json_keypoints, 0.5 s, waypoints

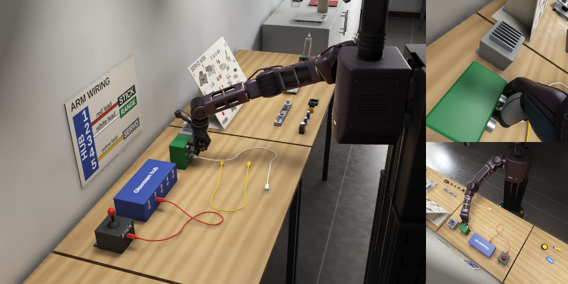R 573 -333 46, 30 42 -86, -28 -82 -50, 6, tips 9 30 103, 19 49 105, 6 50 105, -9 36 47, -18 35 43. Base. Camera 311 1221 1003, 10 -86 -50, -99 -10 -4
{"arm": {"points": [537.2, -383.2, 149.0, 577.0, -322.5, 52.5, 569.6, -344.2, 39.4], "thumb": [9.5, 30.4, 103.2], "index": [18.9, 49.0, 104.9], "middle": [5.5, 49.8, 104.8], "ring": [-8.8, 35.7, 46.9], "little": [-18.5, 35.3, 42.9]}, "base": [0.0, 0.0, 0.000]}

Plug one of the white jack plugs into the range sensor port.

{"arm": {"points": [532.6, -384.0, 146.6, 572.1, -325.5, 49.0, 566.6, -341.9, 39.0], "thumb": [17.9, 65.3, 81.7], "index": [16.6, 29.6, 95.9], "middle": [3.9, 31.6, 94.8], "ring": [-8.8, 35.9, 46.5], "little": [-17.9, 34.3, 42.8]}, "base": [0.4, 0.0, 0.001]}
